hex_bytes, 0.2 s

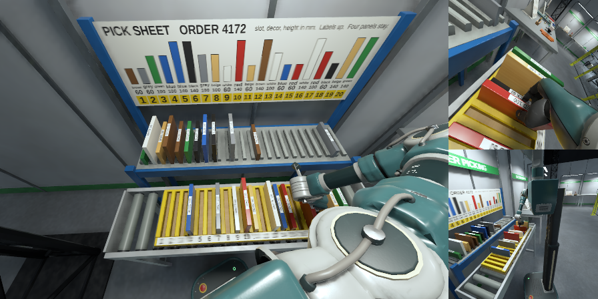R 369 709 263, 2 100 6, 100 -3 4, 4, tips 15 34 124, 16 62 126, 6 45 63, -10 43 56, -22 42 51. Base. Head -26 52. Camera 1578, 0 79 61, 100 0 0

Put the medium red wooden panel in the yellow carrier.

800800800800800800F0A7F87B48137F6859813800800800800800800800800800800800800800800
